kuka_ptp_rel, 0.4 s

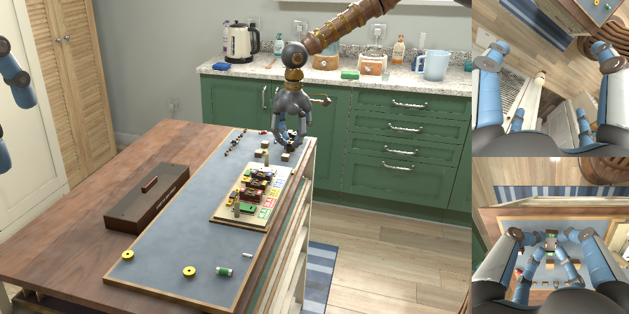R joints 72 81 -124 100 73 -59 -19, 556 -479 60, 0 0 -100, 58 82 0, 32, tips 0 -26 178, 29 3 178, 2 26 178, -28 -1 178. L joints -19 101 81 112 -104 -94 -5, 522 552 511, 0 0 -100, 0 -100 0, 195, tips 0 110 179, 110 0 179, 0 -110 179, -110 0 179. Torso joints 566. Base. Camera 92 719 664, 44 -77 -46, -87 -48 -2

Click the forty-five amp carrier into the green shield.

R: GRIP(29.8)
R: SET_thumb({thumb_x 0.0, thumb_y -8.3, thumb_z 4.1})
R: SET_index({index_x 13.2, index_y 3.2, index_z 6.0})
R: SET_middle({middle_x 2.8, middle_y 10.3, middle_z 4.6})
R: SET_ring({ring_x -11.6, ring_y -2.0, ring_z 5.1})
